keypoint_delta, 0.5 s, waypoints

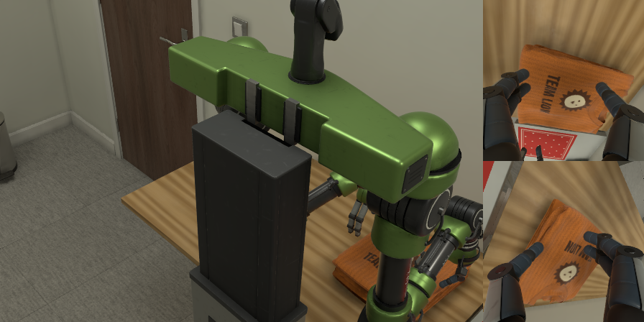R 508 1158 1098, -43 90 8, -89 -44 12, 60, tips 0 -39 146, 12 37 146, -12 38 146. L 363 1142 1314, 0 100 0, 63 0 78, 100, tips 0 59 146, 12 -58 147, -12 -58 146. Base. Camera 2109, 0 58 82, 100 0 0

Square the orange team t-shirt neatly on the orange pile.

R506551438453481554490436598t500500499i500500500m500500500 L500500500503500503497500496t500501500i500500500m500500501 B500500500
